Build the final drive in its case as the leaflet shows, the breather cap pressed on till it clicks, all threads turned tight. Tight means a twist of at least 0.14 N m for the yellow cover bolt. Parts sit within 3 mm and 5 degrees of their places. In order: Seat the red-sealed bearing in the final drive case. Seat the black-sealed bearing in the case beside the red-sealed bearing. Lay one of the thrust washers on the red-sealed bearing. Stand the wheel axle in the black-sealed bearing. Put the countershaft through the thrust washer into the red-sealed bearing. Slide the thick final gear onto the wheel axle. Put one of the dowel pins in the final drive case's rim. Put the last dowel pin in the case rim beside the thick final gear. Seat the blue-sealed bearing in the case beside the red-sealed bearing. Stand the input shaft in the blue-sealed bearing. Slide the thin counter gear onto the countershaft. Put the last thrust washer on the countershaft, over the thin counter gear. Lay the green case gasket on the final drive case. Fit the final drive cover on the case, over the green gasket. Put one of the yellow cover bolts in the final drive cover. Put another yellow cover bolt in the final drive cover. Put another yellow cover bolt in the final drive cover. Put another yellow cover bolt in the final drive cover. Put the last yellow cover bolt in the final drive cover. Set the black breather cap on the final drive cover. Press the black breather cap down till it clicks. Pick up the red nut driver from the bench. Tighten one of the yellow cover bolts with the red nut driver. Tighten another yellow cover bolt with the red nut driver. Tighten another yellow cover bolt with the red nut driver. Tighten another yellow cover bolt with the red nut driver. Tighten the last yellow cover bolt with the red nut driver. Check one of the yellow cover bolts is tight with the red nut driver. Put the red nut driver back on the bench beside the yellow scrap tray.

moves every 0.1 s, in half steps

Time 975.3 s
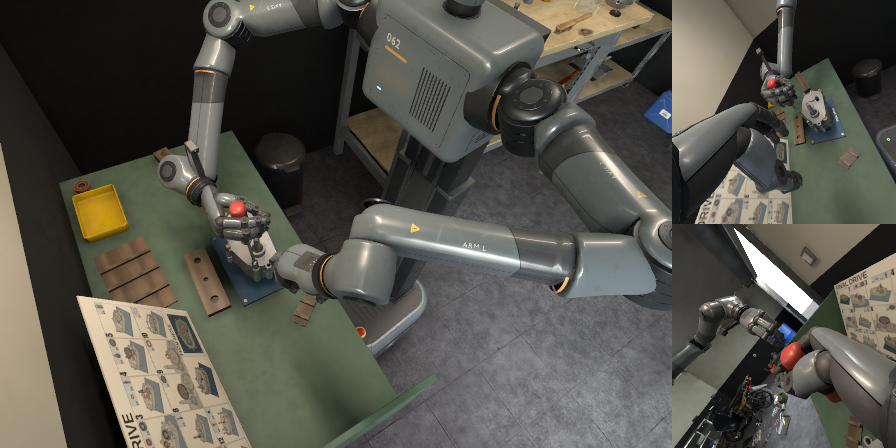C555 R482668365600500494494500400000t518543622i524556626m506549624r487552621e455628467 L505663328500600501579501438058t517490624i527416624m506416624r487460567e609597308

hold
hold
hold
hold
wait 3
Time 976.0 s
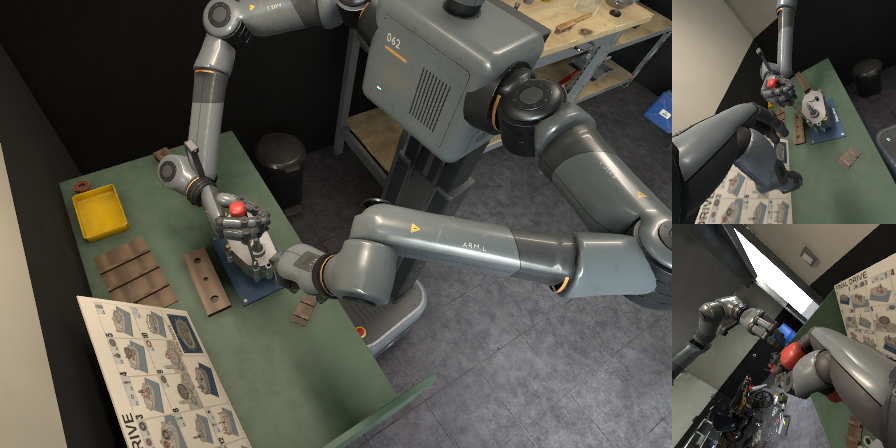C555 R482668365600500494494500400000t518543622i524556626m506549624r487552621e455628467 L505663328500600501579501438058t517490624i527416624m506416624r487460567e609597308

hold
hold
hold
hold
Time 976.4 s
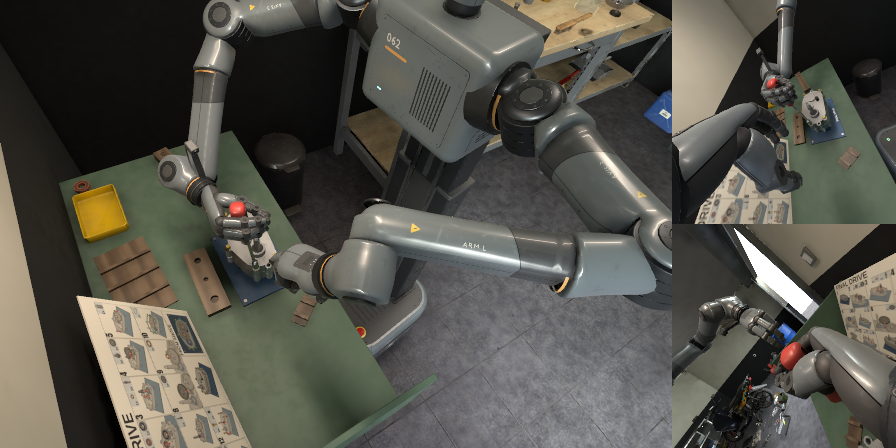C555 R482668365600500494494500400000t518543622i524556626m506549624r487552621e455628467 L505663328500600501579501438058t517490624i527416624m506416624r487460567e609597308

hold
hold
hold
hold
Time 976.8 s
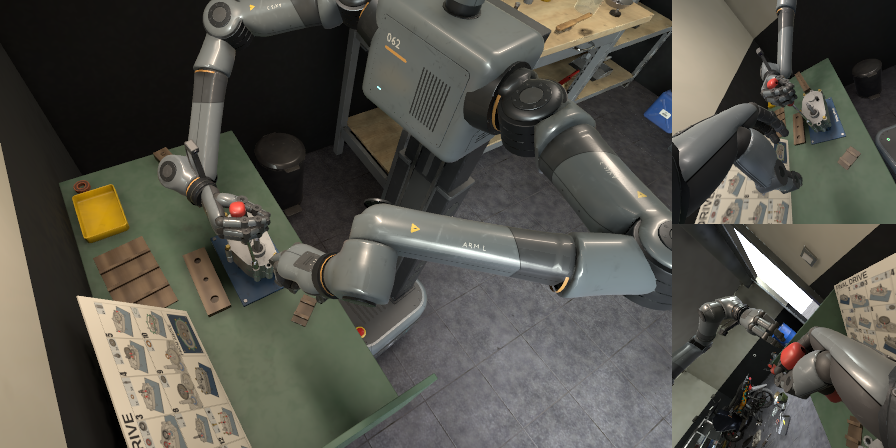C555 R482668365600500494494500400000t518543622i524556626m506549624r487552621e455628467 L505663328500600501579501438058t517490624i527416624m506416624r487460567e609597308

hold
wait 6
Rt499500500i500496498m500502500r500501500
Rt499494501i500502499m500507501r499506500
Rt499489501i501506499m500512501r499508500
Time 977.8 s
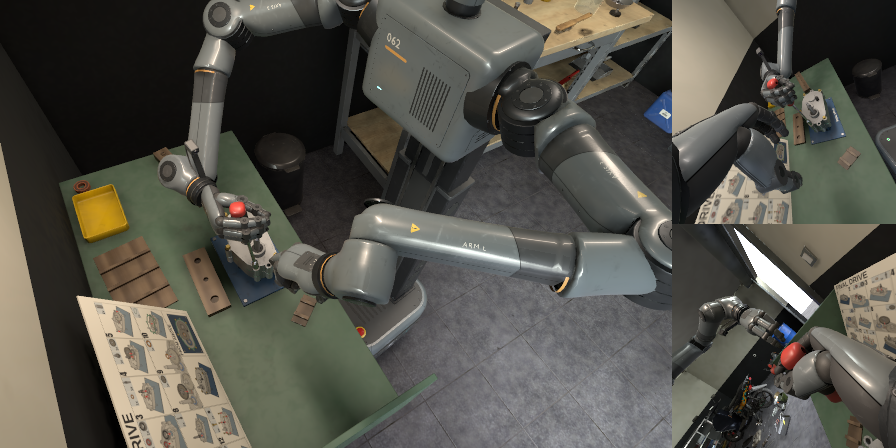C555 R482668365600500494494500400000t518540623i524556625m506553624r487555621e455628467 L505663328500600501579501438058t517490624i527416624m506416624r487460567e609597308

Rt499489501i501507500m500512501r499508500
Rr499507500
Rm500503500
hold
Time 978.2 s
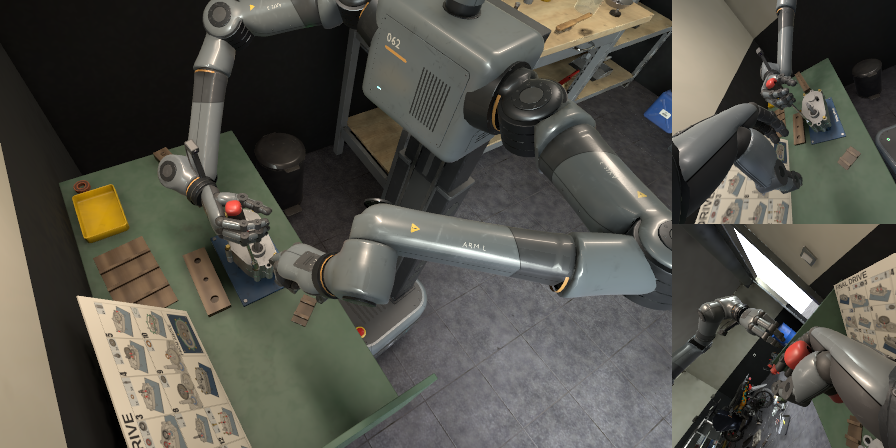C555 R482668365600500494494500400015t517531624i525563625m506563625r486563621e455628467 L505663328500600501579501438058t517490624i527416624m506416624r487460567e609597308

hold
hold
R504500500500498500500
R510500499500494500500
R514500499500492500500
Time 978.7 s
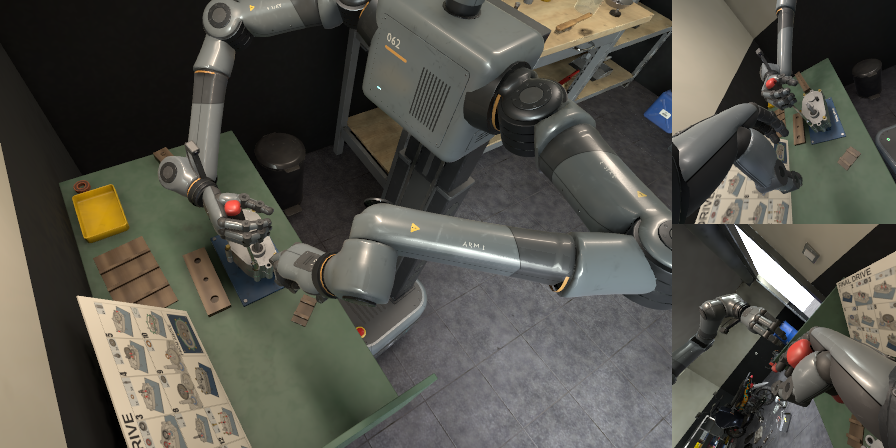C555 R483668365600500496496500400016t517531624i525563625m506563625r486563621e455628466 L505663328500600501579501438058t517490624i527416624m506416624r487460567e609597308

R516500499500492500500
R518500499500492500500
R516500499500492500500
R516500499500492500500
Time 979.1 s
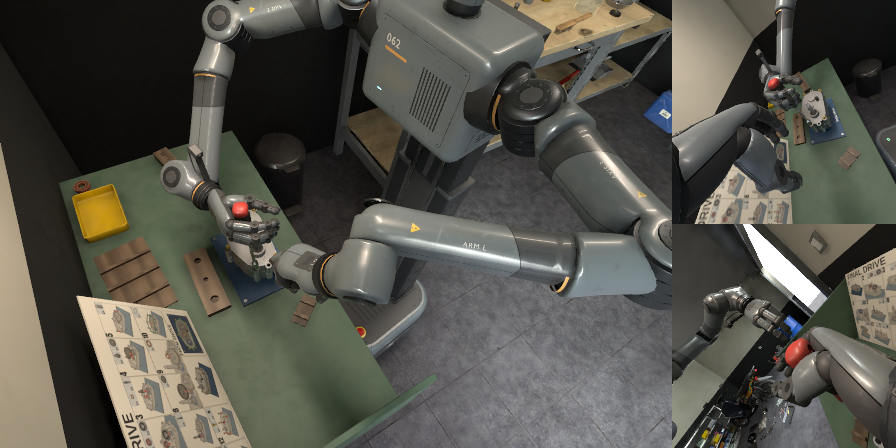C555 R487668365600500503503500400016t517530624i525563625m506563625r486563621e455628463 L505663328500600501579501438058t517490624i527416624m506416624r487460567e609597308

R516500499500492500500
R514500499500492500500
R510500501500494500500
R506500500
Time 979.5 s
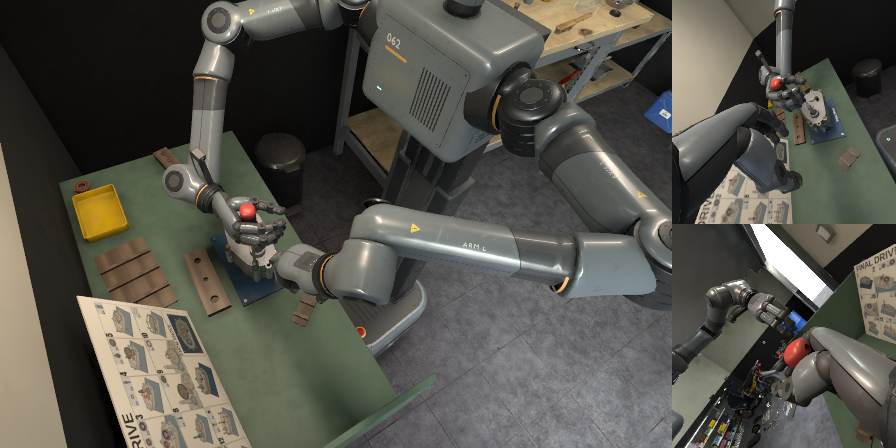C555 R490668365600500508508500400016t517530624i525563625m506563625r486563621e455628461 L505663328500600501579501438058t517490624i527416624m506416624r487460567e609597308

hold
hold
hold
hold
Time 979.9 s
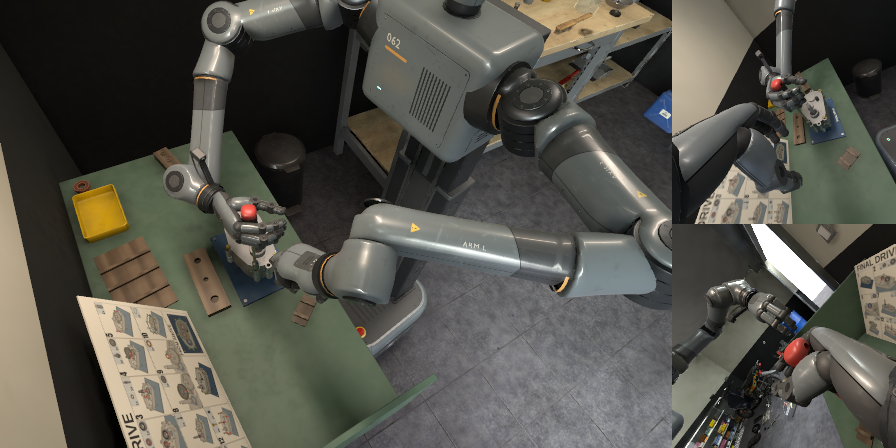C555 R490668365600500508508500400016t517530624i525563625m506563625r486563621e455628461 L505663328500600501579501438058t517490624i527416624m506416624r487460567e609597308

hold
hold
hold
hold
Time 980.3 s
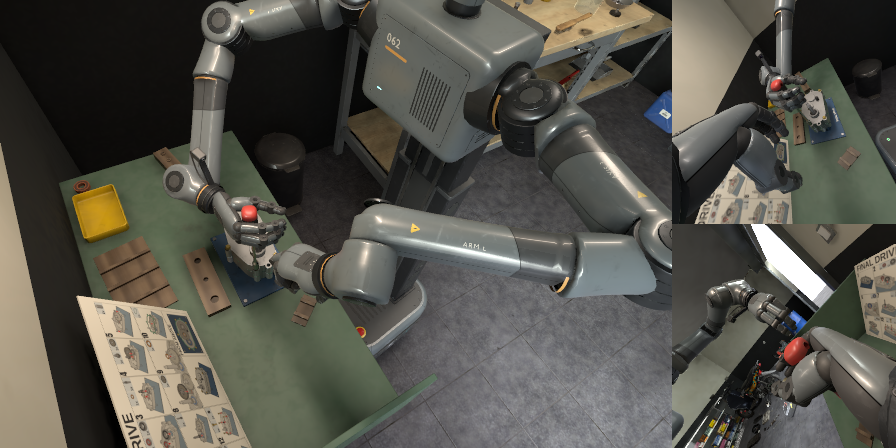C555 R490668365600500508508500400016t517530624i525563625m506563625r486563621e455628461 L505663328500600501579501438058t517490624i527416624m506416624r487460567e609597308

hold
hold
hold
hold
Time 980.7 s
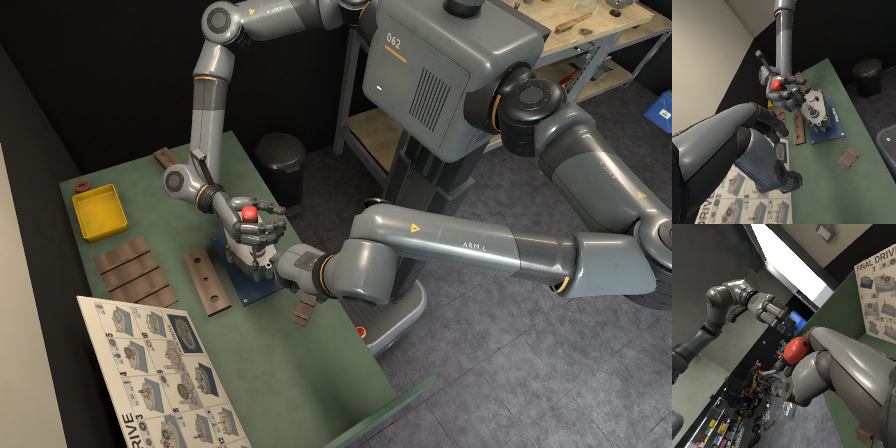C555 R490668365600500508508500400016t517530624i525563625m506563625r486563621e455628461 L505663328500600501579501438058t517490624i527416624m506416624r487460567e609597308

hold
hold
Rt499497500i500503500m500503500r500503500
Rt499492500i501509500m500509500r499509500
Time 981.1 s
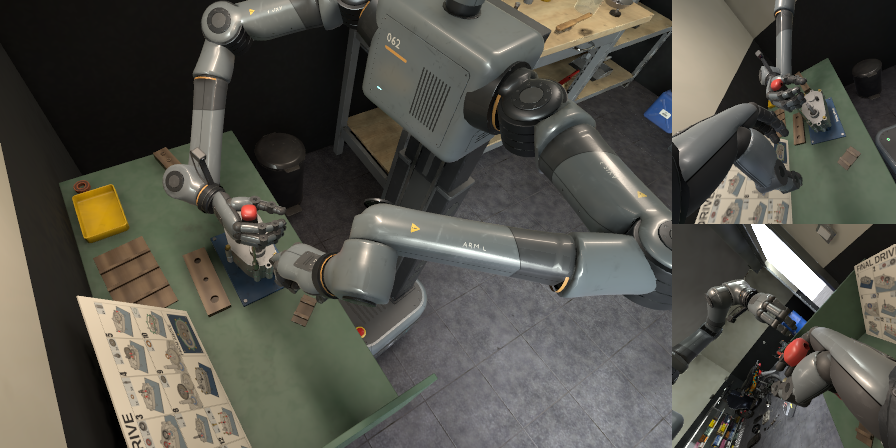C555 R490668365600500508508500400018t517529624i525564625m506564625r486565621e455628461 L505663328500600501579501438058t517490624i527416624m506416624r487460567e609597308

Rt500487500i501513500m500513500r499511500
Rr499510500
hold
Rt500498500
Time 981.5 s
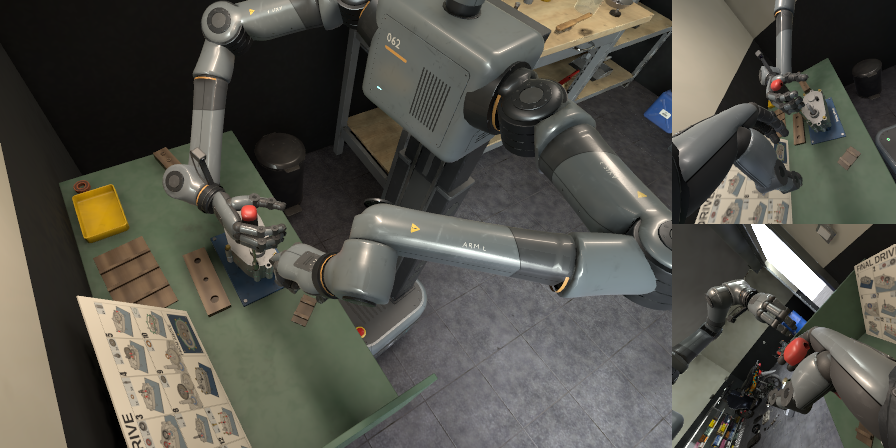C555 R490668365600500508508500400042t517518624i526576625m506576625r485576621e455628461 L505663328500600501579501438058t517490624i527416624m506416624r487460567e609597308

hold
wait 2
R494502500500498500500
R488504499
R482506499500498500500
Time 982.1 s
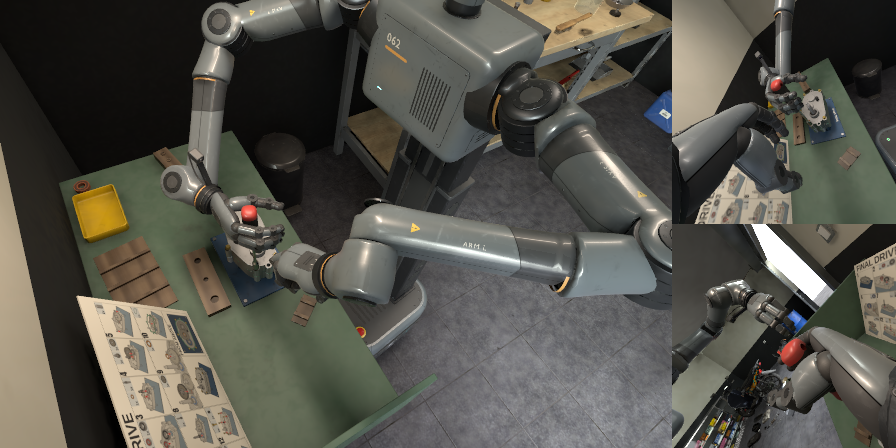C555 R488668365600500509509500400042t517518624i526576625m506576625r485576621e456629460 L505663328500600501579501438058t517490624i527416624m506416624r487460567e609597308

R478508498
R472510498500498500500
R468512498500496500500
R468512496
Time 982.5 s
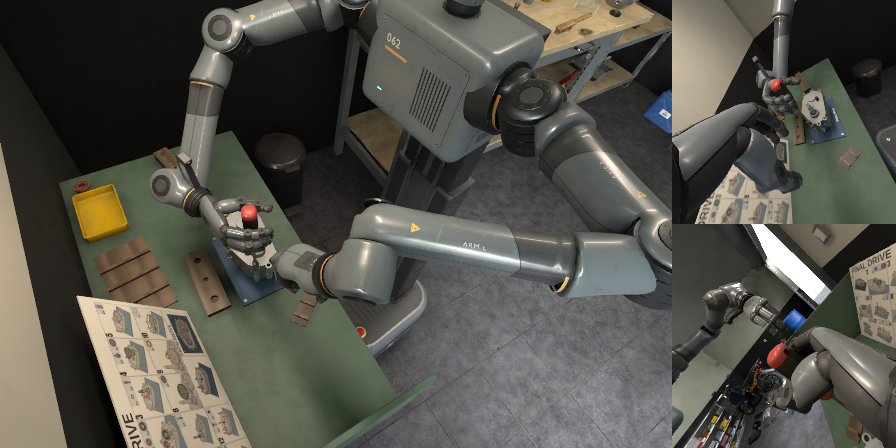C555 R482671365599500511511500401042t517518624i526576625m506576625r485576621e456630456 L505663328500600501579501438058t517490624i527416624m506416624r487460567e609597308

R470512496500496500500
R474510496
R480508497500498500500
R486506499
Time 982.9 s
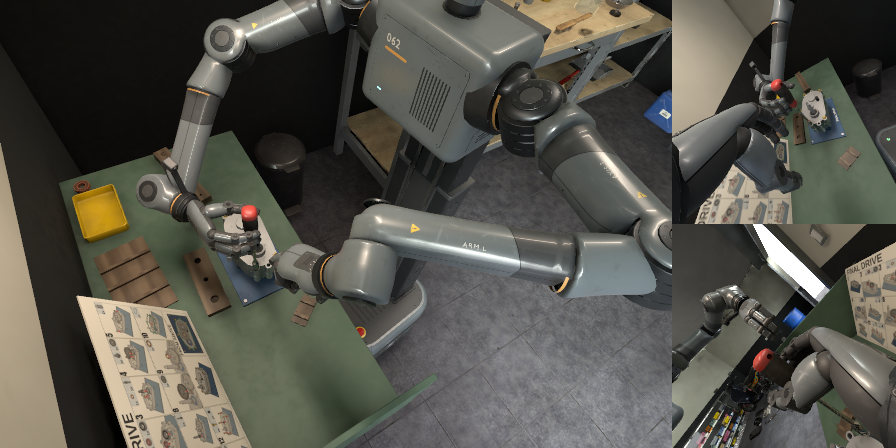C555 R477673364599500513513500401042t517518624i526576625m506576625r485576621e458632451 L505663328500600501579501438058t517490624i527416624m506416624r487460567e609597308

R492504499
hold
R498500500
hold
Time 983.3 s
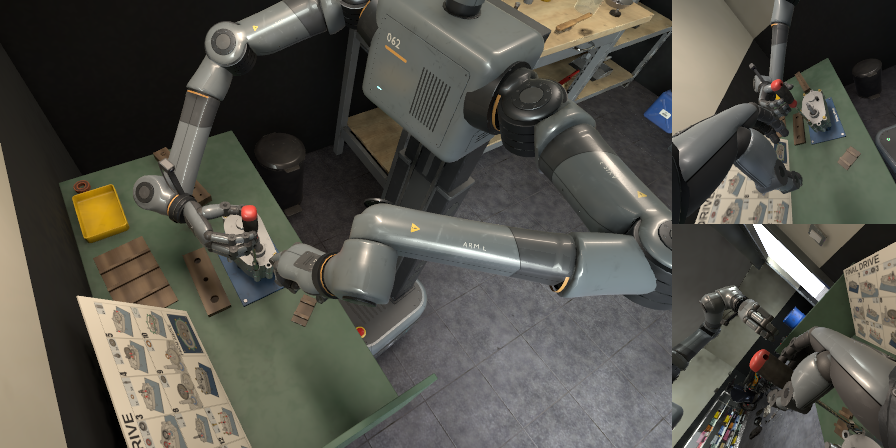C555 R475673364599500513513500401042t517518624i526576625m506576625r485576621e459633450 L505663328500600501579501438058t517490624i527416624m506416624r487460567e609597308

hold
Rt500505500i500495500m500496500r500496500
Rt500511500i499490500m500490500r501491500
Rt500504500i500498500m500499500r501494500
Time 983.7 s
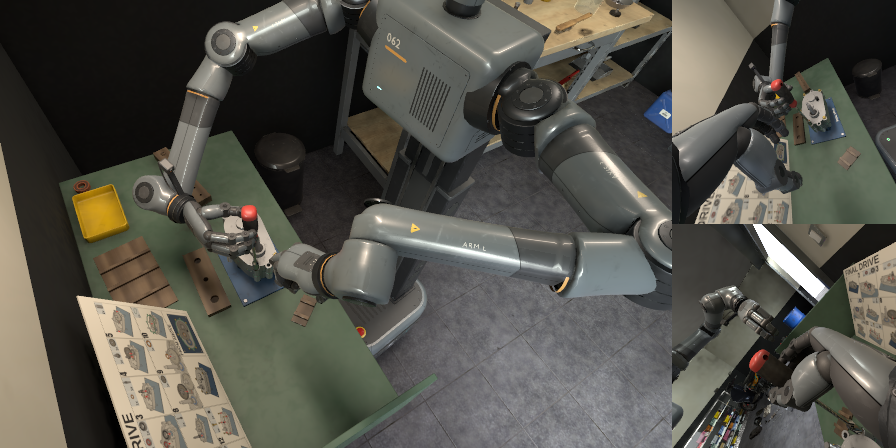C555 R475673363599500513513500401030t517524624i526570625m506570625r485571621e459633450 L505663328500600501579501438058t517490624i527416624m506416624r487460567e609597308

Ri500498500m500499500
Rt500504500i499494500m500496500r500497500
Rt500503499i500496499m500497499r500496500
Rt500501500m500499500r500499500
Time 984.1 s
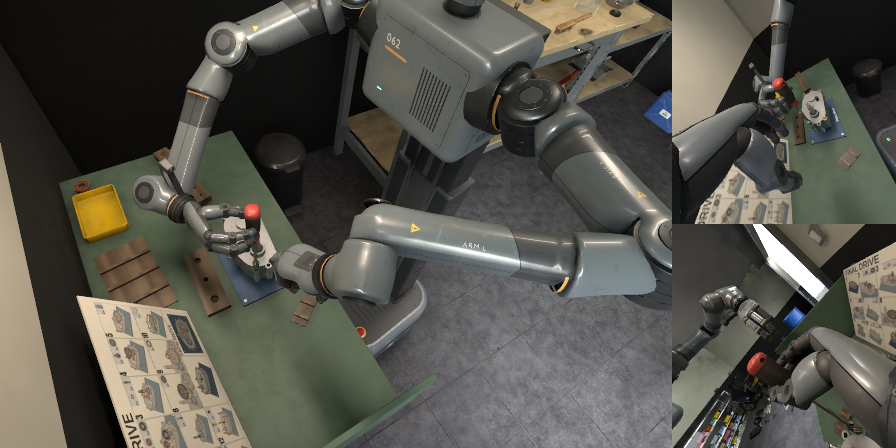C555 R475673363599500513513500401028t517524624i525568625m506569625r486566621e459633450 L505663328500600501579501438058t517490624i527416624m506416624r487460567e609597308

Rt500505499i500496499m500496499r500498500
Ri500495500m500498500
Rt500509498i499493499m500497499
Rt500503500i500498500m500498500
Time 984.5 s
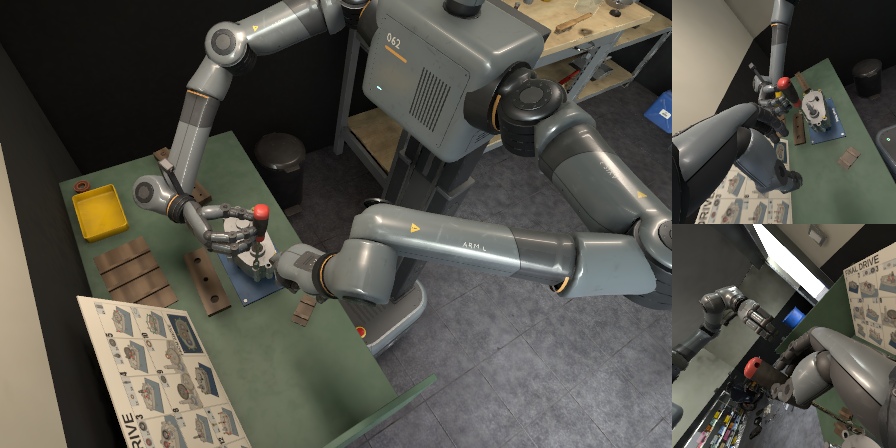C555 R475673363599500513513500401019t517529623i525564624m506566624r486565621e459633450 L505663328500600501579501438058t517490624i527416624m506416624r487460567e609597308

Rt500502500i500499500m500499500
Rt500497501i500501501m500501501
Rt500499500i500501500m500499500
hold
hold
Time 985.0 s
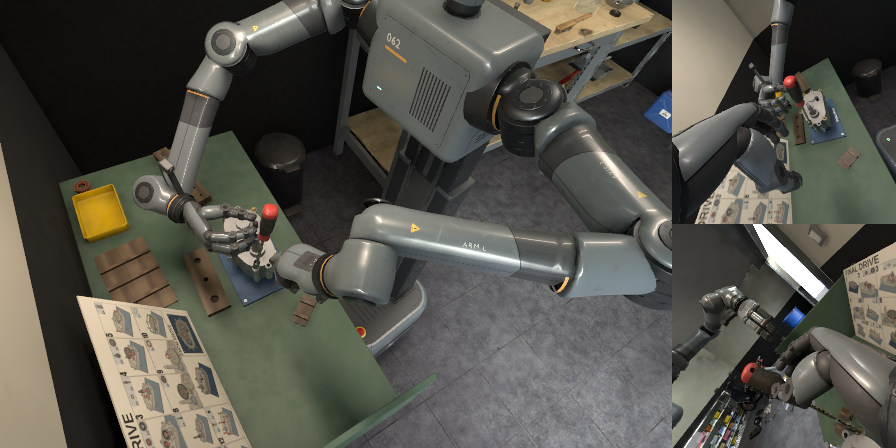C555 R475673363599500513513500401020t517529623i525565625m506565624r486565621e459633450 L505663328500600501579501438058t517490624i527416624m506416624r487460567e609597308

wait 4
R502502500t500496500i500504500m500504500r500504500
Rt500491500i501510500m500510500r499509500
R500504502t500489500i501511500m500511500r499510500
R500504502t500492500
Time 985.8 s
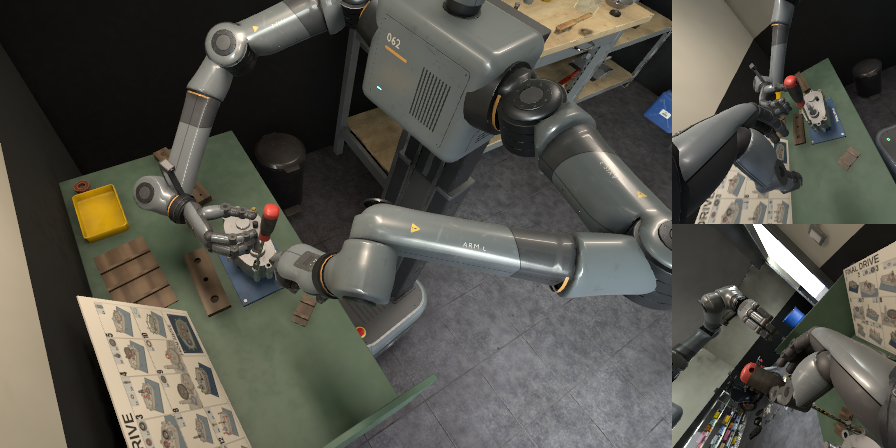C555 R475674364599500513513500401035t517521623i526573625m506573624r485573621e459633450 L505663328500600501579501438058t517490624i527416624m506416624r487460567e609597308

R510504503500500502500
R524504504497498508500
R546504507497498514500
R561506511497498518500t500504500i500498500m500498500r500497500e484474529
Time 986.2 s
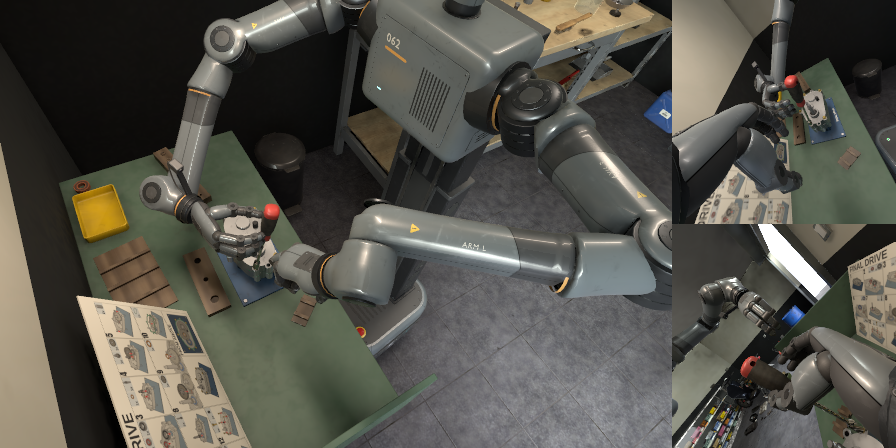C555 R481675364599506514514500401042t517517623i526576625m506576624r485576621e457632453 L505663328500600501579501438058t517490624i527416624m506416624r487460567e609597308

R565506513497498518500t500510500i499492500m500492500r501492500
R559506510497498518500t500512500i499488500m500488500r501488500
R542504507497498514500t500511500i499488500m500488500r501489500
R522502504t500503500i500498500m500499500r500496500
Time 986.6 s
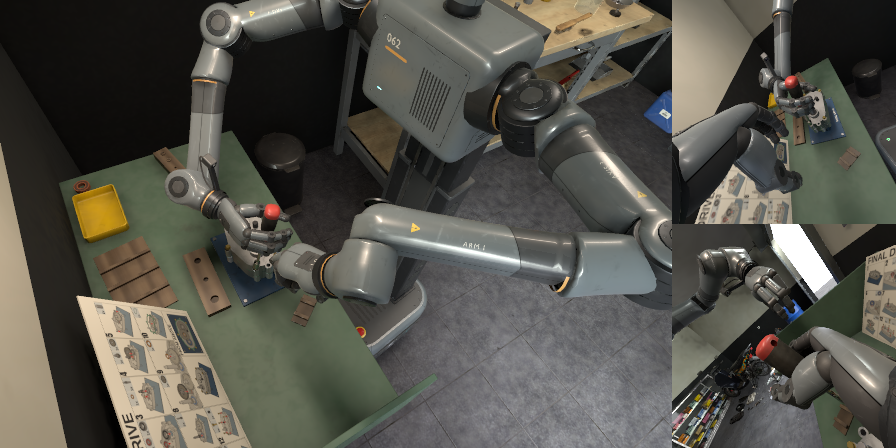C555 R493677367597518515516499401020t517529623i525565625m506565625r486565621e455627458 L505663328500600501579501438058t517490624i527416624m506416624r487460567e609597308

R508500501500500502500t501515496i499492498m500497499r500497500
Rt500501500i500498500m500498500
Rt501506498i500495499m500497499
Rt502514495i499490497m500494498
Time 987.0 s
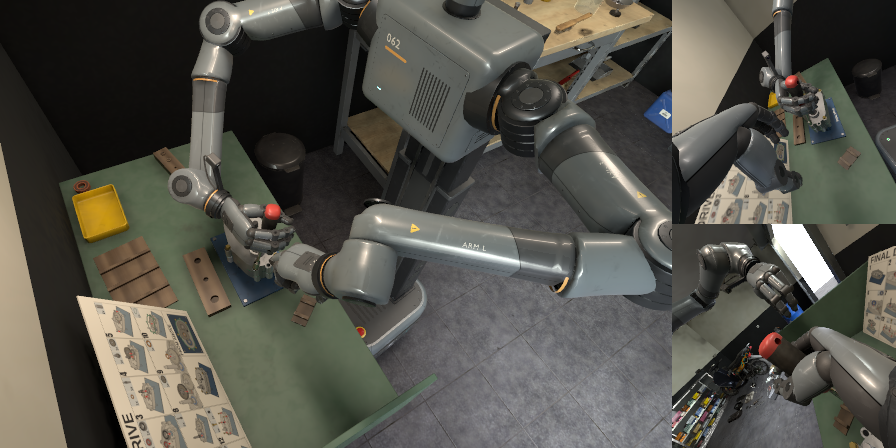C555 R494677367597519515516499401010t517535622i525561624m506563624r486562621e455627459 L505663328500600501579501438058t517490624i527416624m506416624r487460567e609597308

Rt500499501i500499500m500499500
Rt500506499i500497499m500498500
R494500500500500498500t499489504i500506502m500502502
R488498499500500496500m500501501
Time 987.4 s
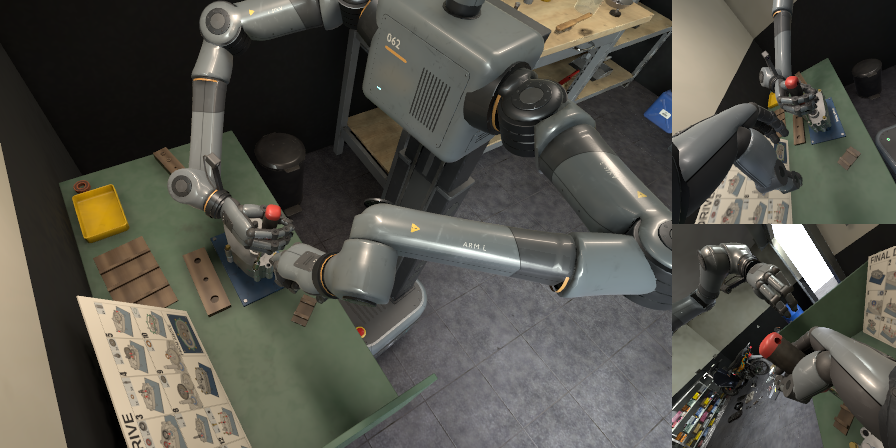C555 R494677367597519515515499401002t518540621i524557623m506561624r486562621e455627458 L505663328500600501579501438058t517490624i527416624m506416624r487460567e609597308

R484496497500500494500
R480494497503500492500
R478494496503500490500
R478496496501500490500
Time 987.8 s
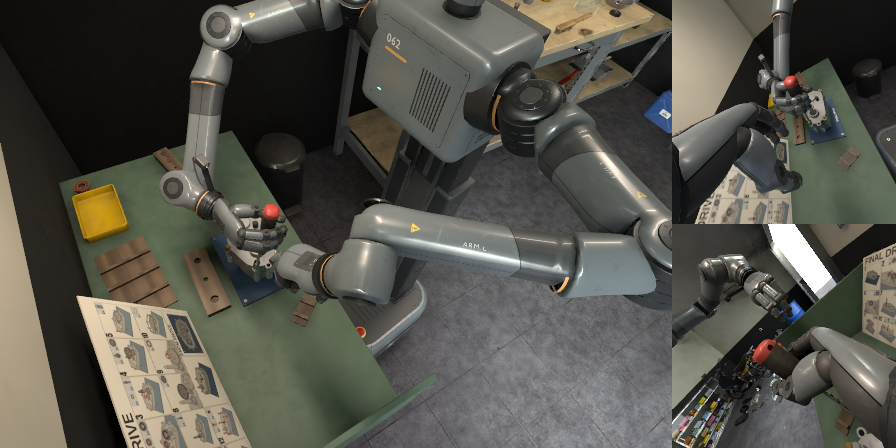C555 R489676366598513515515499401013t517532624i525562625m506561625r486562621e456628456 L505663328500600501579501438058t517490624i527416624m506416624r487460567e609597308

R480496497501500492500
R480496497502500494500
R484496497502500494500
R486496497500500494500
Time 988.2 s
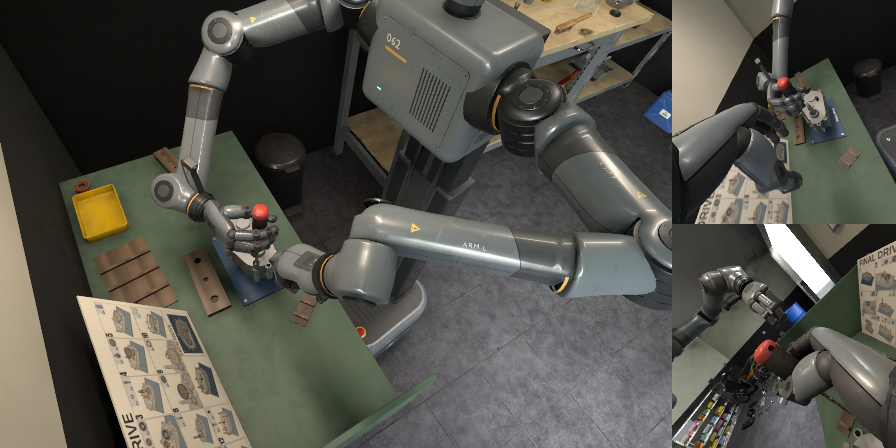C555 R485675365599507515515500401013t517532624i525562625m506561625r486562621e456630454 L505663328500600501579501438058t517490624i527416624m506416624r487460567e609597308

R488496497500500494500
R490498499
R490498499502500496500
R492498499
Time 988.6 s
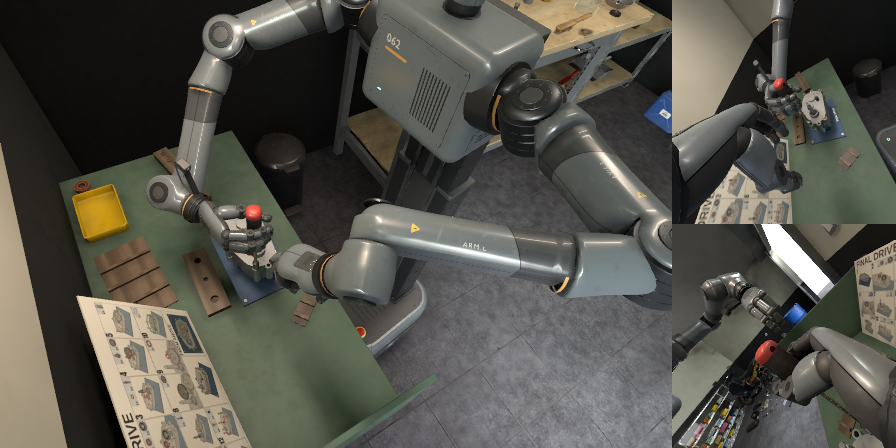C555 R483674365599504515515500401013t517532624i525562625m506561625r486562621e457631453 L505663328500600501579501438058t517490624i527416624m506416624r487460567e609597308

R492498497500500496500
R492498497
R494498500500500498500
R496498500500500498500
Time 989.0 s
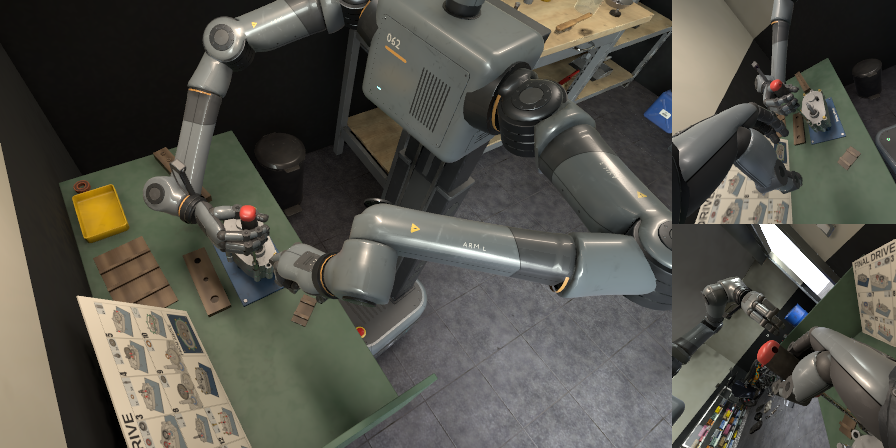C555 R481674364599502515515500401013t517532624i525562625m506561625r486562621e458631452 L505663328500600501579501438058t517490624i527416624m506416624r487460567e609597308

R496498500500500498500
R496500500500500498500
hold
hold
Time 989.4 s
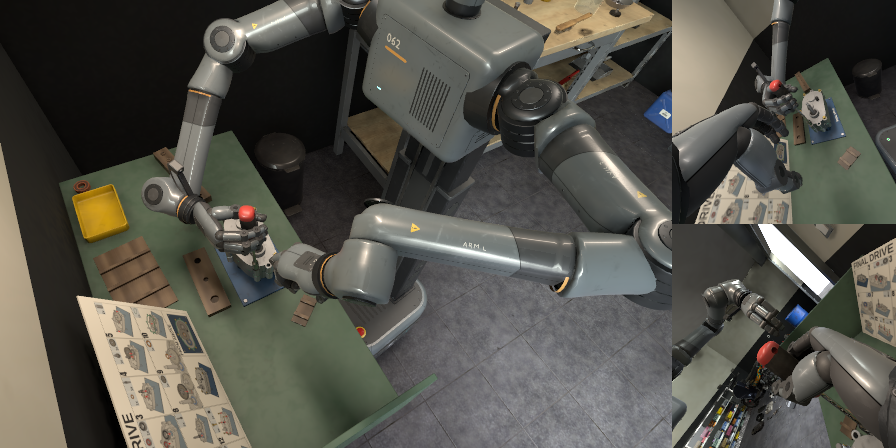C555 R480673364599500515515500401013t517532624i525562625m506561625r486562621e458632451 L505663328500600501579501438058t517490624i527416624m506416624r487460567e609597308

hold
hold
hold
hold
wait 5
